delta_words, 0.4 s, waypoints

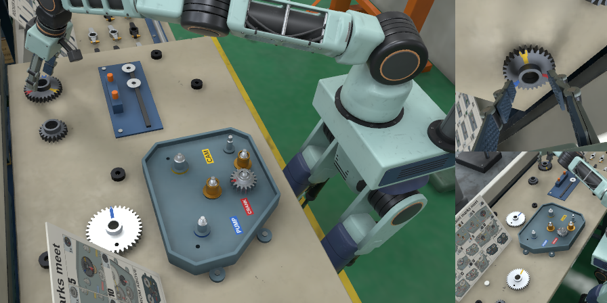R -429 773 900, -38 91 13, -32 0 -95, 58. Base. Camera 828, 5 75 65, 100 -7 0

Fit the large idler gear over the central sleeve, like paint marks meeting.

R right 2 down 14 near 1 tipaway 0 B500500500
